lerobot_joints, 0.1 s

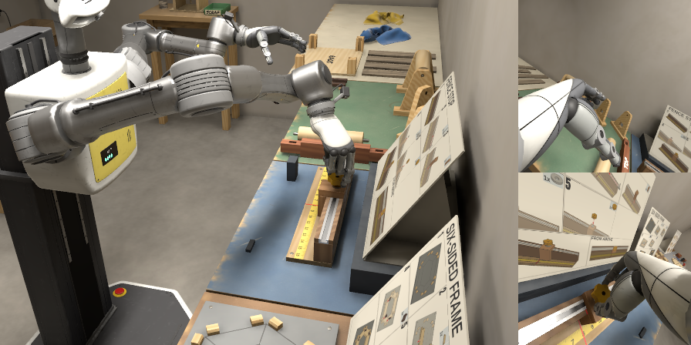R joints 110 25 -98 88 86 -93 134, 689 15 118, 0 1 -100, 62 -79 -1, 23, tips 14 23 134, 17 76 136, 7 49 68, -12 46 60. L joints -57 74 53 139 29 -22 127, 461 479 264, 72 -59 -38, -68 -70 -22, 104, tips 9 10 133, 25 -112 135, 6 -113 135, -11 -113 131. Torso joints 579. Base. Camera 809 -1088 750, -24 84 -49, 97 26 -2
{"right_j1.pos": 110.1, "right_j2.pos": 24.6, "right_j3.pos": -98.1, "right_j4.pos": 87.8, "right_j5.pos": 86.3, "right_j6.pos": -93.4, "right_j7.pos": 133.9, "right_grip.pos": 22, "right_thumb_x.pos": 14.1, "right_thumb_y.pos": 23.3, "right_thumb_z.pos": 133.8, "right_index_x.pos": 17.0, "right_index_y.pos": 75.6, "right_index_z.pos": 135.5, "right_middle_x.pos": 6.7, "right_middle_y.pos": 48.7, "right_middle_z.pos": 67.6, "right_ring_x.pos": -11.6, "right_ring_y.pos": 46.2, "right_ring_z.pos": 60.0, "left_j1.pos": -56.7, "left_j2.pos": 74.4, "left_j3.pos": 52.7, "left_j4.pos": 139.0, "left_j5.pos": 28.9, "left_j6.pos": -22.1, "left_j7.pos": 126.8, "left_grip.pos": 100, "left_thumb_x.pos": 8.8, "left_thumb_y.pos": 9.9, "left_thumb_z.pos": 133.1, "left_index_x.pos": 24.9, "left_index_y.pos": -112.5, "left_index_z.pos": 134.8, "left_middle_x.pos": 6.5, "left_middle_y.pos": -112.5, "left_middle_z.pos": 135.3, "left_ring_x.pos": -11.3, "left_ring_y.pos": -113.2, "left_ring_z.pos": 131.3, "t1.pos": 579.3, "forward.pos": 0.0, "left.pos": 0.0, "turn_left.pos": 0.0}

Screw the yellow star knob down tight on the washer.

{"right_j1.pos": 112.1, "right_j2.pos": 17.3, "right_j3.pos": -100.7, "right_j4.pos": 74.1, "right_j5.pos": 99.1, "right_j6.pos": -101.1, "right_j7.pos": 146.1, "right_grip.pos": 7, "right_thumb_x.pos": 16.1, "right_thumb_y.pos": 39.4, "right_thumb_z.pos": 130.8, "right_index_x.pos": 18.4, "right_index_y.pos": 60.9, "right_index_z.pos": 132.0, "right_middle_x.pos": 6.7, "right_middle_y.pos": 48.1, "right_middle_z.pos": 67.9, "right_ring_x.pos": -11.6, "right_ring_y.pos": 46.3, "right_ring_z.pos": 60.0, "left_j1.pos": -56.8, "left_j2.pos": 74.3, "left_j3.pos": 52.8, "left_j4.pos": 139.1, "left_j5.pos": 28.9, "left_j6.pos": -22.1, "left_j7.pos": 126.8, "left_grip.pos": 100, "left_thumb_x.pos": 8.8, "left_thumb_y.pos": 9.9, "left_thumb_z.pos": 133.1, "left_index_x.pos": 24.9, "left_index_y.pos": -112.5, "left_index_z.pos": 134.8, "left_middle_x.pos": 6.5, "left_middle_y.pos": -112.5, "left_middle_z.pos": 135.3, "left_ring_x.pos": -11.3, "left_ring_y.pos": -113.2, "left_ring_z.pos": 131.3, "t1.pos": 579.0, "forward.pos": 0.0, "left.pos": 0.1, "turn_left.pos": 0.0}
